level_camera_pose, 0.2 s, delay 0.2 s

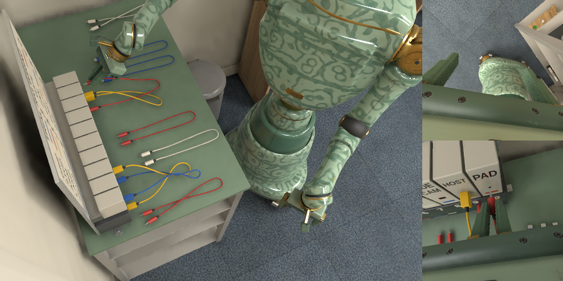R -296 1067 730, -65 70 -30, -42 0 91, 11. L 386 1251 358, 0 100 0, -87 0 50, 110. Base. Camera 2041, 7 89 44, 100 -8 0
R426767433435570470458500591011 L597813340500600500413500550110 B500500500

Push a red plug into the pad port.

R423767431434569471459499591000
